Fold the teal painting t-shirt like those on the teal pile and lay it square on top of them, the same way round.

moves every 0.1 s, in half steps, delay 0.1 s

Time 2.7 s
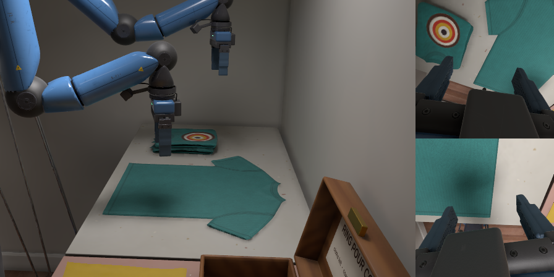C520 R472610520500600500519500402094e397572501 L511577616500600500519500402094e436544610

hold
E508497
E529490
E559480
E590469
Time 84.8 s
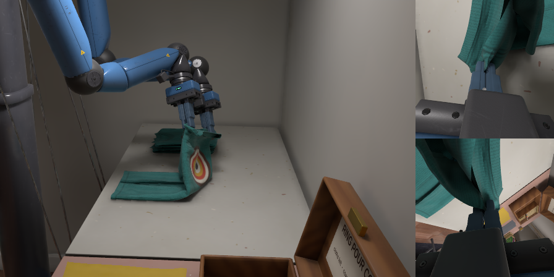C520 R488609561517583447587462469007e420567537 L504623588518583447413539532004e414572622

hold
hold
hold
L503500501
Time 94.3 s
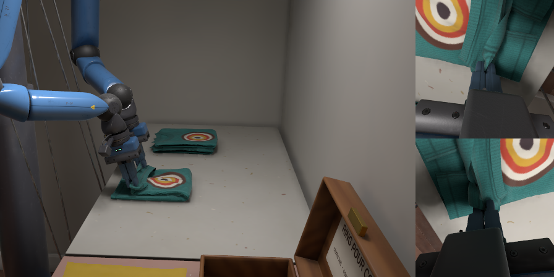C520 R448647541526596498596474494007e372566496 L451647576527596499404527506004e396569643

hold
hold
hold
R500504500 L503504501
R500506500500500500513 L504508500499500503516
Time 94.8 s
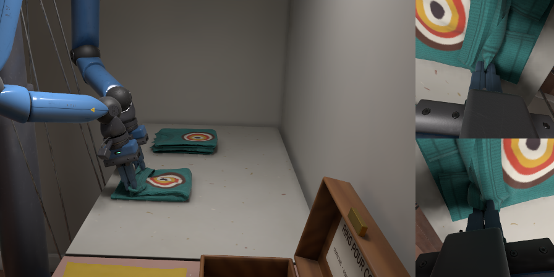C520 R448648541526597498596474494007e372566496 L450648576527596499404527506004e396569643

R506504499 L509504499
R513498499500500500529 L513498499500500500532
R518496499 L516496500
R518496499500500500530 L516496500500500500536
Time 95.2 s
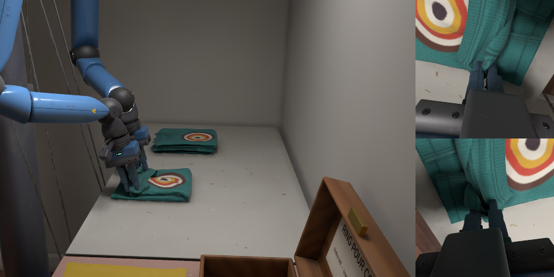C520 R450648541526597498596474494030e373567498 L453648575526597498404526506023e396570641

R518494499 L516496500
R516494500500500500515 L518494499500498500520
R516496500 L517494497
R513496499 L513496499
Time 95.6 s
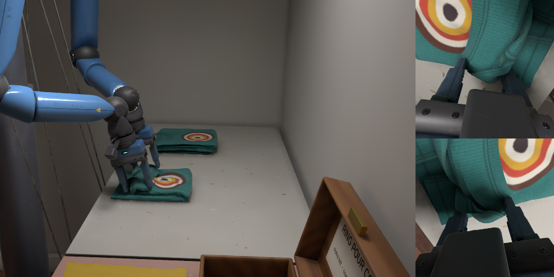C520 R453647540525597498597475495065e374568500 L456648575526597498404526506065e396570639

R509496499 L507498500
hold
hold
hold
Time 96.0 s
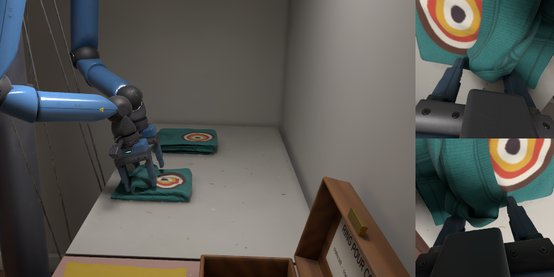C520 R455647540526597498597474495065e375568501 L458647575526597498404526505064e396570638

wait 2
L503500501
R503500501 L504500500 B499500500
R504500500 L504500500 B497500500
R507500500 L506498499 B496500500
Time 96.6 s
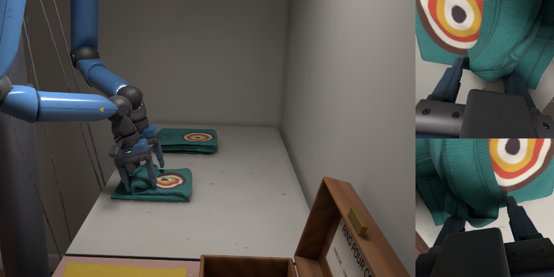C520 R455647540525597498597475495065e374568501 L458647575526597498404526505064e396570638

R507500500 L507498500 B496500500
R509500499 L509500499 B495500500
R513500499 L512500497 B494500501
R513498499 L515498498502502499500 B493499501
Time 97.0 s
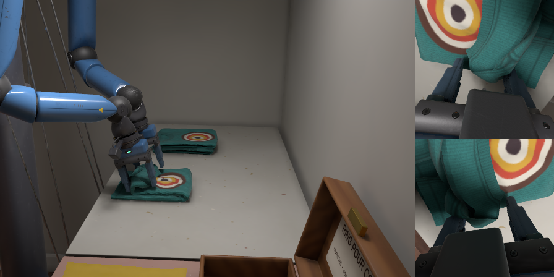C520 R455647540525597498597474495065e373569503 L458647575526597498404526505064e394571636

R513498499 L516498500 B493499500
R517500497 L516500500500500500500 B492500500
R520500498 L518500499 B491500501
R521498500 L520500498 B489499501
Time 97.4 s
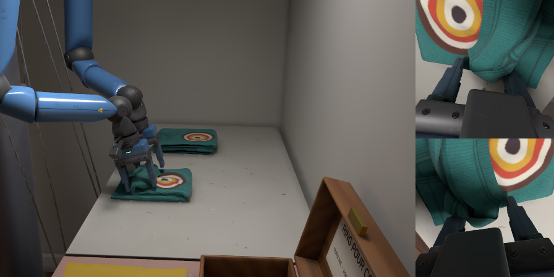C520 R455647540525597498597474495065e372570505 L458647575526597499404526506064e391571634

R521498500 L522500499 B489499501
R521500500500502500500 L522498499 B489500500
R524500498 L524498498 B488500500
R526500497 L526500497 B487499501
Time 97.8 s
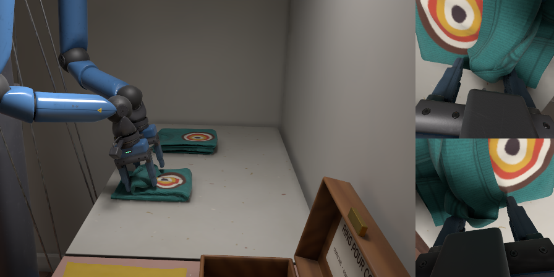C520 R455647540525597498597475494065e370570508 L458647575526597499404526506064e388572631

R527500498 L527500498 B486499501
R527498498 L527500498 B486500501
R527498498 L529498497 B486500501
R530498499 L530498499500502500500 B485499501
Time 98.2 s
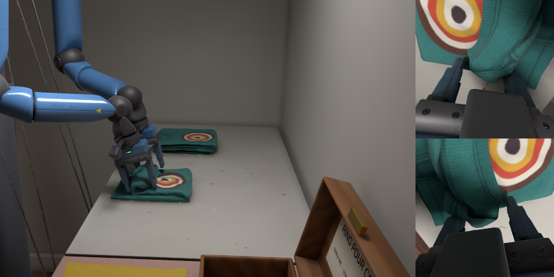C520 R455647540525597498597475494065e369571511 L458647575526597499404526505064e385572628

R531500498 L531500498 B485499501
R531500498 L531500498 B484499501
R531500498 L533500497 B484499501
R531500498 L533500497 B484499501
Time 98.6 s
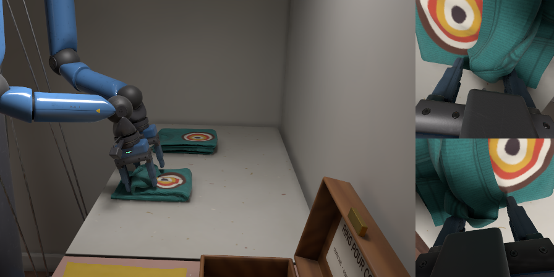C520 R455647540525597498597475495065e367572514 L458647575526597499404526506064e382572624

R533498497 L533498497 B484500501
R533498497 L531498498 B483500501
R533498497500502500500 L534500499 B483499501
R531500498 L534500499 B483499501
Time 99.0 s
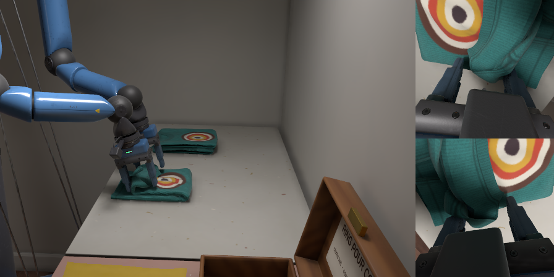C520 R455647540525597498597475494065e366572517 L458647575526597499404526506064e379572621

R533500497 L533498497 B483499501
R533500498 L533500498 B483499501
R533498498 L533500498499502498500 B483499501
R534498499 L533500498 B483499501
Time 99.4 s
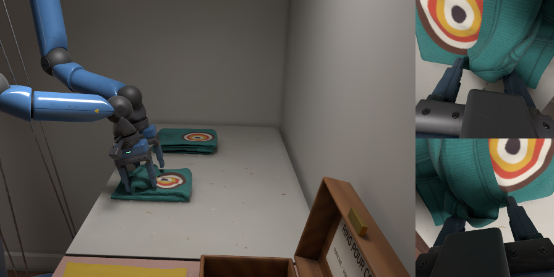C520 R455647540525597498597475494065e366572519 L458647575526597498404526506064e377571618

R531500499 L533498498 B484499501
R533500498 L533498498 B484500501
R533500498 L533500498 B484500501
R531498499 L531500499 B484499501
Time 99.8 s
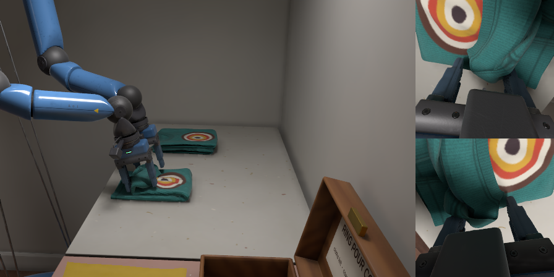C520 R455647540525597499597475495065e366571521 L458647575526597498404526506064e376570615

R529498498499502498500 L529500498 B485499501
R528500496 L529498498 B485499501
R529500498 L529498498 B486499500
R527500499 L527500499 B486499500
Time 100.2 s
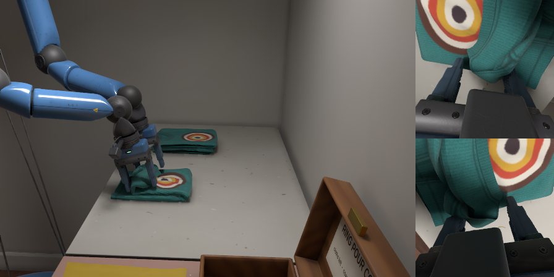C520 R455647540526597498596474494065e365570522 L458647575526596498404526505064e375569613

R527498499 L529500498 B487500501
R524498498 L524500498 B488500501
R522500499 L524498498500502500500 B488500501
R522500499 L522500499 B488499501
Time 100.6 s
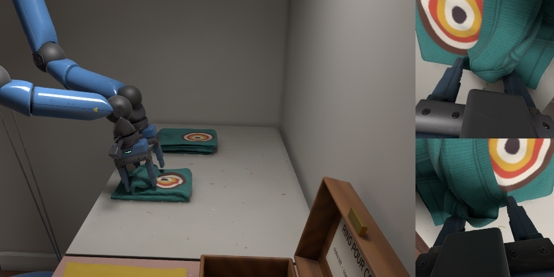C520 R455647540526597498596474494065e365569524 L458647575526597498404526506064e375567611

R520498498 L521498500 B489499501
R517498498 L518500499 B491500500
R518500499 L519498497 B491500500
R518502499 L517500498 B492499500
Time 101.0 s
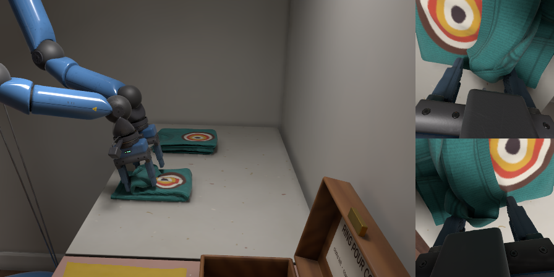C520 R455647540526597498596474495065e365567524 L458647575526597498404526506064e375565610

R516500500 L516500500 B493499501
R512498498 L512500500 B494500501
R511498499 L511500499 B494500500
R509500500 L511498499 B495500500
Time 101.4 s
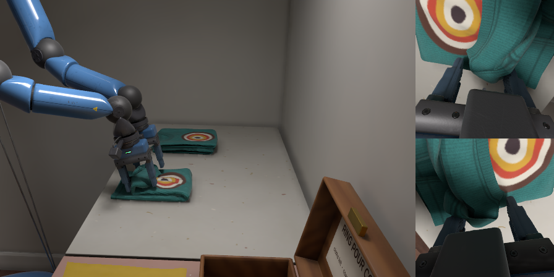C520 R455647540526597498596474495065e366566525 L458647575526597498404526506064e375563608

R507500501 L507498501 B496500500
R504500500 L504500500 B497500500
R503500501 L504500500
hold
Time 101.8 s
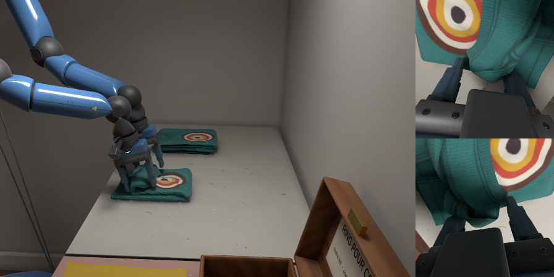C520 R455647540526597498596474495065e366565525 L458647575526597498404526506064e375563608

R502500499
hold
R500498500
hold
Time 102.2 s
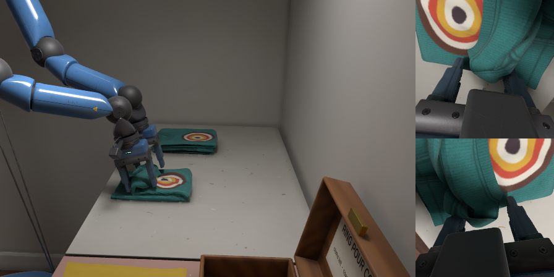C520 R455647540526597498596474495065e366565525 L458647575526597498404526506064e375563608

hold
hold
hold
E509499
E532497
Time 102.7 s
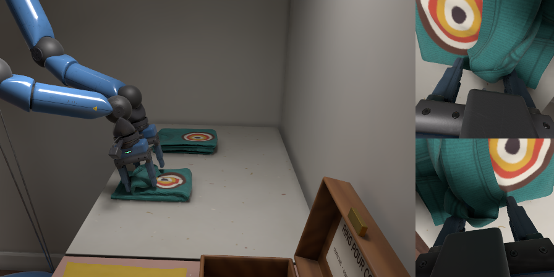C520 R455647540526597498596474495065e366565525 L458647575526597498404526506064e375563608

E565494
E593492
E606491
E599492
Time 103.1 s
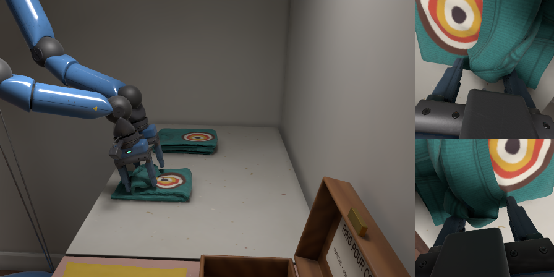C520 R455647540526597498596474495065e366565525 L458647575526597498404526506064e375563608

E572494
hold
hold
hold
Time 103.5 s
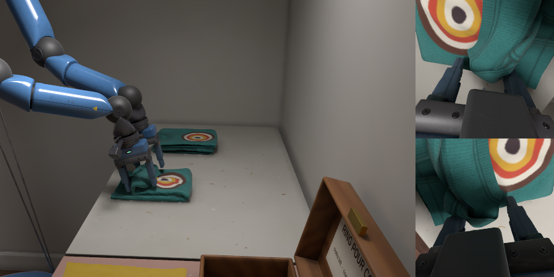C520 R455647540526597498596474495065e366565525 L458647575526597498404526506064e375563608

hold
hold
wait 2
R494512501 L490510499
R488522501 L482522500
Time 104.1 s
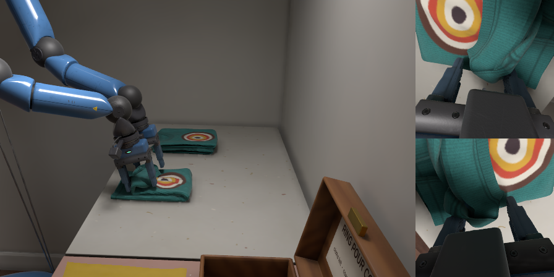C520 R455647540526597498596474495065e366565525 L458647575526596498404526506064e374563608

R488518501 L484520500
R494512499 L492512499
R498510500 L498508500
R498508500502502500500 L498508500
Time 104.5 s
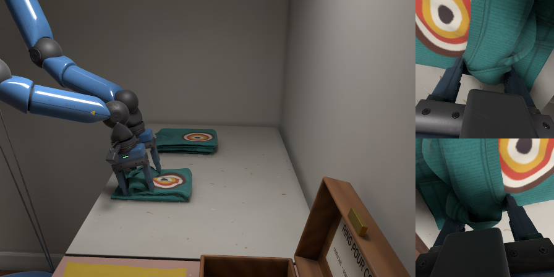C520 R453651540526597498596474495065e365565525 L455651575526597498404526506064e374563608

R492506501 L492506501
R482504500500500500500 L484504502
R474502501 L474504501
R468502501 L468502503
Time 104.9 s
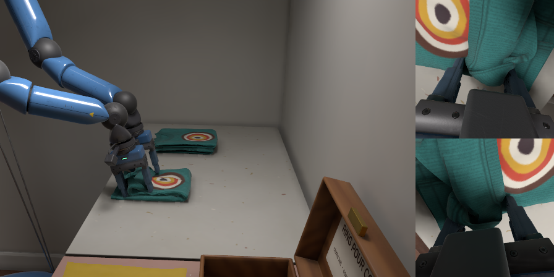C520 R451652540526597499596474494065e362567525 L453651575526596498404526506064e371565609

R464502500 L464502502
R462502500 L462504502
R462504502 L462504502
R464504502 L462504502
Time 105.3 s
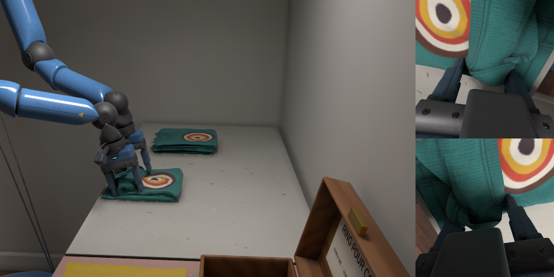C520 R444651541526597499596474494065e354569523 L446651576526596498404526506064e363568612

R464502500 L464504502
R466502501 L468504503
R472504501 L472502503
R478504500 L478502502
